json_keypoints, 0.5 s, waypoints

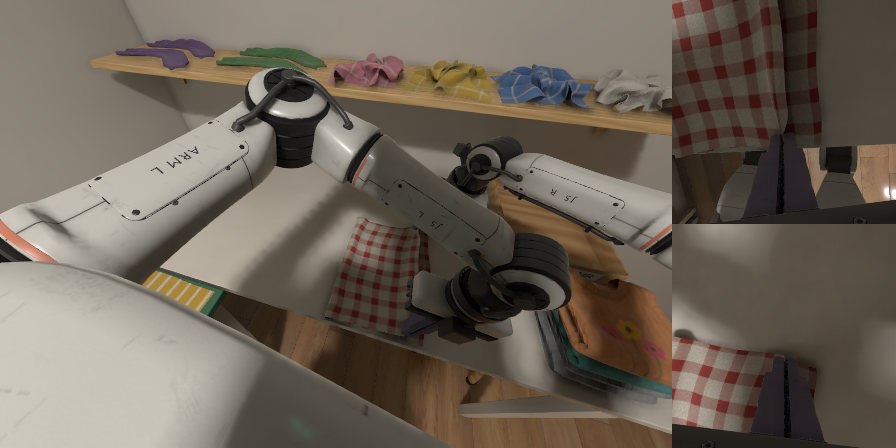R 588 -14 822, 18 23 -96, 16 -97 -21, 2. L 317 -46 822, -2 21 -98, 12 -97 -21, 2. Base. Head 24 49. Camera 141 31 1279, 60 27 -76, 41 -91 0
{"right": {"points": [566.6, -42.2, 936.9, 586.2, -3.7, 824.5, 589.7, -24.8, 819.9]}, "left": {"points": [319.6, -71.2, 939.7, 318.0, -56.8, 820.0, 315.3, -35.0, 824.8]}, "base": [0.0, 0.0, 0.000], "head": [0.418, 0.860]}

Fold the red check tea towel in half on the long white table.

{"right": {"points": [566.0, -32.7, 966.5, 585.7, 5.5, 854.0, 589.1, -15.0, 849.6]}, "left": {"points": [319.2, -61.4, 969.6, 317.4, -45.8, 850.2, 315.0, -26.2, 854.5]}}
